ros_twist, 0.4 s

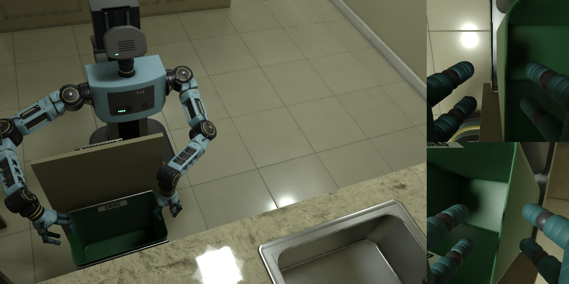R 547 -369 571, 35 45 -82, 18 -89 -41, 46, tips 19 -33 130, 19 29 131, -19 29 131, -19 -31 131. L 578 17 571, 17 -7 -98, -1 -100 7, 44, tips 19 32 131, 19 -29 131, -19 -28 131, -19 30 131. Camera 1210 -190 1911, -54 31 -79, 36 93 12

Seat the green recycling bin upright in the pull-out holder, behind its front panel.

right_twist: {linear: {x: 0.015, y: -0.028, z: 0.092}, angular: {x: -0.16, y: -0.07, z: 0.00}}
right_gripper: {position: 0.050}
right_thumb: {thumb_x: 0.000, thumb_y: 0.006, thumb_z: 0.005}
right_index: {index_x: 0.000, index_y: 0.000, index_z: 0.000}
right_middle: {middle_x: 0.000, middle_y: 0.000, middle_z: 0.000}
right_ring: {ring_x: 0.000, ring_y: 0.006, ring_z: 0.003}
left_twist: {linear: {x: 0.014, y: 0.028, z: 0.092}, angular: {x: 0.16, y: -0.07, z: 0.00}}
left_gripper: {position: 0.050}
left_thumb: {thumb_x: 0.000, thumb_y: 0.000, thumb_z: 0.000}
left_index: {index_x: 0.000, index_y: 0.000, index_z: 0.000}
left_middle: {middle_x: 0.000, middle_y: 0.000, middle_z: 0.000}
left_ring: {ring_x: 0.000, ring_y: 0.000, ring_z: 0.000}
